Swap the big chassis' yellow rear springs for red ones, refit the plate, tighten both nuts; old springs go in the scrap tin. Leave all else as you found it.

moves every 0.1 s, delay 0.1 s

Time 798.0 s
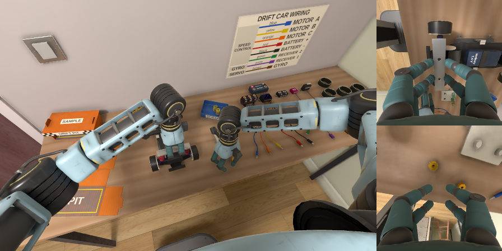C552 R537652323509599485586500551024t519480631i519520631m481520631r481480631e596564306 L489628327499600499474500596018t519517631i519483631m481484631r481517631e430584279 E483553

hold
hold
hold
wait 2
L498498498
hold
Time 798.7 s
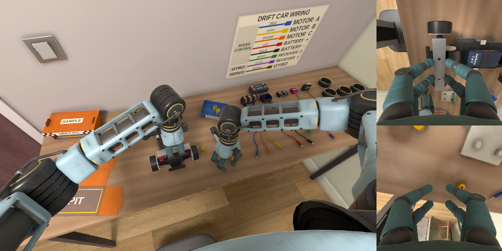C552 R537651323509599485586500551024t519480631i519520631m481520631r481480631e596564306 L489629327500600500474500596018t519517631i519483631m481484631r481517631e430584279 E483553

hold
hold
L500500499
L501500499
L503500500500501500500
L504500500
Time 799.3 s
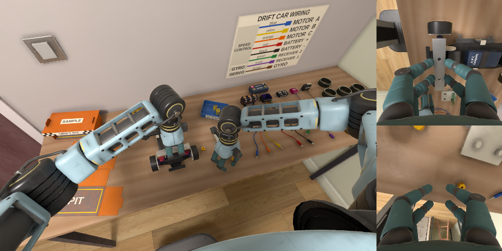C552 R537651323509599485586500551024t519480631i519520631m481520631r481480631e596564306 L489629327500600500474500596018t519517631i519483631m481484631r481517631e430584279 E483553

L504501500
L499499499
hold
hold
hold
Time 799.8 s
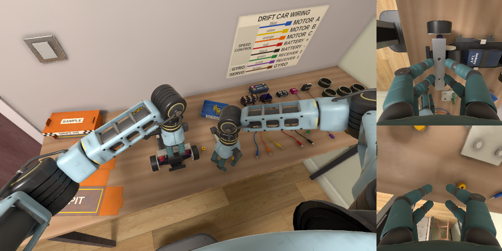C552 R537651323509599485586500551024t519480631i519520631m481520631r481480631e596564306 L489629327500600500474500597018t519517631i519483631m481484631r481517631e430584279 E483553

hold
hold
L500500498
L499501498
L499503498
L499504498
